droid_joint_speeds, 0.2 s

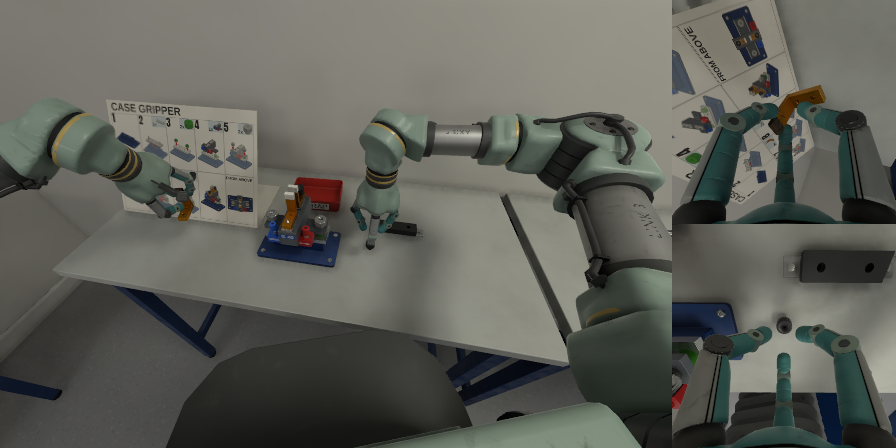R joints 96 36 -97 106 -118 104 -4, 481 -157 67, 0 0 -100, -75 -66 0, 32, tips 0 -24 147, 21 12 147, -21 12 147. L joints 95 55 -86 110 -136 91 -155, 583 278 148, 52 -5 -85, -85 8 -53, 24, tips 0 26 147, 16 -7 148, -16 -7 148. Torso joints 319. Base. Camera 106 -11 504, 68 -10 -72, -15 -99 0

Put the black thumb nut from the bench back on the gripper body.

[-0.03, 0.00, -0.01, 0.00, -0.02, -0.02, 0.01, 0.77, 0.000, 0.000, 0.000, 0.000, 0.000, 0.000, 0.000, 0.000, 0.000, 0.00, 0.00, 0.00, 0.00, 0.00, 0.00, 0.00, 0.93, 0.000, 0.000, 0.000, 0.000, 0.000, 0.000, 0.000, 0.000, 0.000, 0.000, 0.000, 0.000, 0.00]
